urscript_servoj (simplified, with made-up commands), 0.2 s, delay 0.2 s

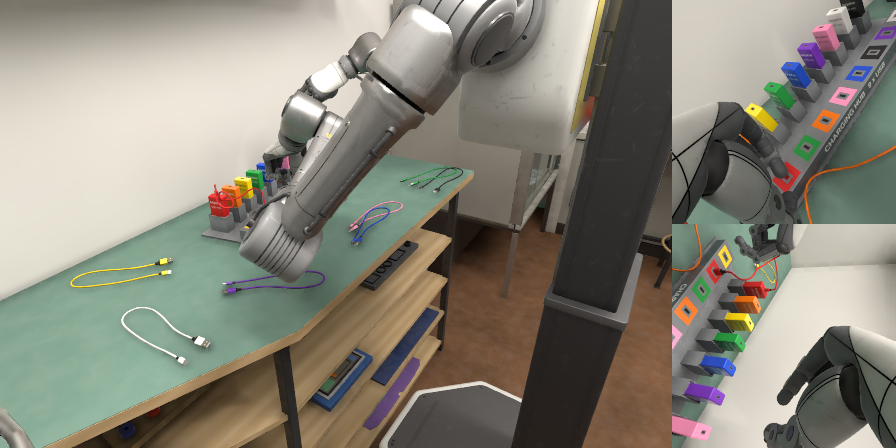R joints 38 55 -49 120 33 -43 -26, 680 -170 1078, 76 -8 -64, 11 99 0, 10, tips 15 32 134, 16 70 136, 7 47 80, -11 43 71. L joints 28 27 -52 118 10 -87 55, 558 65 945, 0 -1 -100, -98 20 0, 6, tips 17 -35 122, 18 -67 124, 7 -47 80, -11 -43 72. Torso joints 848. Base. Camera -137 770 1373, 54 -69 -48, -80 -60 -4
right: servoj([0.6556, 0.9515, -0.8468, 2.0868, 0.5757, -0.7499, -0.4623])
right: rq_move(230)
right: set_thumb([0.015, 0.032, 0.134])
right: set_index([0.016, 0.070, 0.136])
right: set_middle([0.007, 0.047, 0.080])
right: set_ring([-0.011, 0.043, 0.071])
left: servoj([0.4911, 0.4698, -0.9110, 2.0644, 0.1689, -1.5183, 0.9655])
left: rq_move(240)
left: set_thumb([0.017, -0.035, 0.122])
left: set_index([0.018, -0.067, 0.124])
left: set_middle([0.007, -0.047, 0.080])
left: set_ring([-0.011, -0.043, 0.072])
set_torso([0.848])
set_base([0.000, 0.000, 0.0000])

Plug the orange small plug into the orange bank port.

right: servoj([0.6560, 0.9505, -0.8472, 2.0877, 0.5740, -0.7520, -0.4617])
right: set_middle([0.006, 0.047, 0.079])
left: servoj([0.5725, 0.3590, -1.0045, 1.8741, 0.1881, -1.3827, 0.8996])
left: set_thumb([0.017, -0.034, 0.122])
left: set_middle([0.006, -0.047, 0.080])
left: set_ring([-0.011, -0.044, 0.071])
set_base([0.000, 0.000, 0.0003])
